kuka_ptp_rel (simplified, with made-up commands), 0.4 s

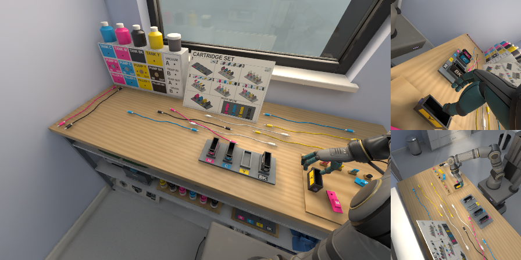R joints 16 15 -16 94 37 91 -124, 407 -93 88, 0 1 -100, 7 100 1, 37, tips 12 14 105, 20 64 105, 6 64 105. Torso joints 378. Base. Camera 15 187 552, 65 25 -72, 36 -93 0

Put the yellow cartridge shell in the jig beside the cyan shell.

PTP_REL {A1 1.01, A2 1.49, A3 -0.31, A4 -0.09, A5 0.02, A6 -0.40, A7 -1.87}
